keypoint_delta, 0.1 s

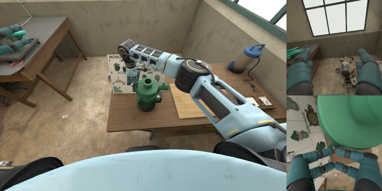R -53 481 403, 9 99 -8, -18 -6 -98, 3, tips 19 -9 110, 19 10 110, -19 8 109, -19 -7 109. L -455 147 320, -12 7 99, 98 14 11, 112, tips 19 66 131, 19 -66 131, -19 -66 131, -19 66 131. Base. Camera 674, 0 84 54, 100 0 0

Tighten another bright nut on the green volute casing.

R500502502501499495499500504t500509491i500485486m500487488r500512488 L500500500500500501500500501i500500500m500500500 B500500500
